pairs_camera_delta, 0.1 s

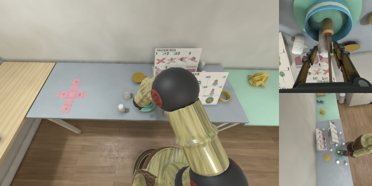R 72 7 942, 26 -16 95, -93 -32 20, 52. Base. Camera 1779, 0 -52 -85

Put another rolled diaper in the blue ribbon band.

position x=-2 y=+0 z=-6 | base forward=+0 left=+0 turn_left=+0.0
